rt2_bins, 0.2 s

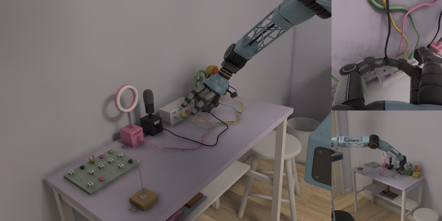R 827 -397 36, 36 47 -81, 0 87 50, 5, tips 0 -17 157, 30 93 177, 0 12 161, -30 92 177. Camera 45 647 625, 63 -66 -40, -75 -66 -9

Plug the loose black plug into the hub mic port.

0 136 127 128 128 128 128 255 128 128 128 128 128 128 128 128 128 128 129 127
